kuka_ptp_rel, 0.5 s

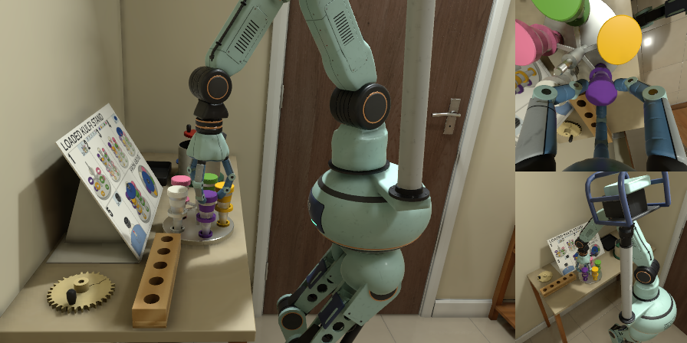R joints -23 19 121 -5 33 -104, 365 160 923, 0 1 -100, -65 76 0, 42, tips 0 -29 145, 26 15 146, -24 14 146. Torso joints 278. Base. Camera 349 1044 1292, -10 -94 -33, -99 9 7

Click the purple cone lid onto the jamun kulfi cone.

PTP_REL {A1 1.12, A2 -6.05, A3 -1.40, A4 1.01, A5 7.42, A6 -1.24}
GRIP(59.7)
SET_thumb({thumb_x 0.0, thumb_y -16.7, thumb_z 2.6})
SET_index({index_x 17.3, index_y 9.9, index_z 3.9})
SET_middle({middle_x -19.2, middle_y 11.1, middle_z 3.9})
